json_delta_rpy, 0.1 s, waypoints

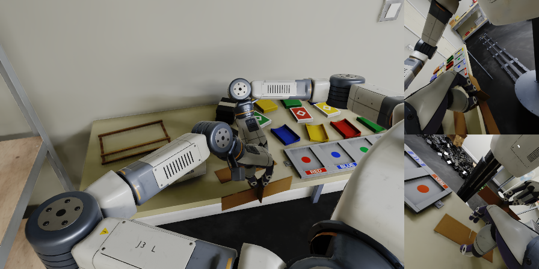R 462 -161 50, 0 0 -100, -95 32 0, 64, tips 15 7 124, 24 86 125, 7 87 125, -10 40 66, -22 39 60. L 347 -34 112, -4 -10 -99, 40 91 -11, 0, tips 16 -41 123, 25 -53 125, 9 -53 125, -10 -43 56, -22 -42 51. Base. Camera 69 378 671, 60 -49 -63, -65 -76 -3

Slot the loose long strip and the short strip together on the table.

{"right": {"position": {"x": -1.2, "y": -0.2, "z": -7.9}, "rotation": {"roll": 0.2, "pitch": -0.1, "yaw": -0.2}, "thumb": {"thumb_x": 0.1, "thumb_y": -0.2, "thumb_z": 0.0}, "index": {"index_x": 0.0, "index_y": 0.2, "index_z": 0.0}, "middle": {"middle_x": 0.0, "middle_y": 0.2, "middle_z": 0.0}, "ring": {"ring_x": 0.7, "ring_y": 0.1, "ring_z": 0.0}, "little": {"little_x": 0.4, "little_y": 0.2, "little_z": 0.5}}, "left": {"position": {"x": -0.6, "y": -0.3, "z": -0.4}, "rotation": {"roll": -0.3, "pitch": 0.2, "yaw": 0.6}, "thumb": {"thumb_x": 1.3, "thumb_y": -24.6, "thumb_z": -11.3}, "index": {"index_x": -4.1, "index_y": 12.9, "index_z": -6.0}, "middle": {"middle_x": -4.3, "middle_y": 12.9, "middle_z": -6.9}, "ring": {"ring_x": -0.1, "ring_y": -0.2, "ring_z": -0.3}, "little": {"little_x": 0.4, "little_y": 0.0, "little_z": 0.0}}}
